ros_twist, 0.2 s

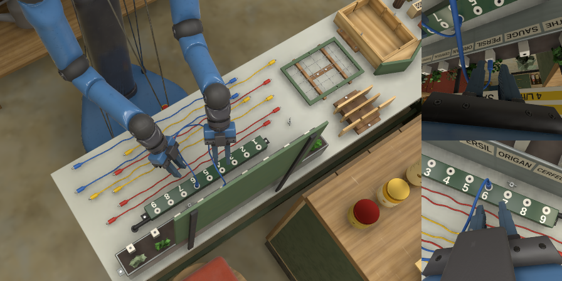R 568 -84 102, 56 23 -80, 52 -85 12, 26. L 636 33 187, 56 -22 -80, 51 85 11, 26. Base. Camera 997 -348 1620, -28 25 -93, 56 83 6

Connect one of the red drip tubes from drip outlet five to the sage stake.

right_twist: {linear: {x: -0.118, y: -0.080, z: 0.110}, angular: {x: -0.57, y: 0.08, z: 0.38}}
right_gripper: {position: 0.026}
left_twist: {linear: {x: -0.162, y: 0.081, z: 0.041}, angular: {x: 0.60, y: 0.09, z: -0.41}}
left_gripper: {position: 0.026}
cmd_vel: {linear: {x: -0.002, y: 0.000}, angular: {z: 0.00}}
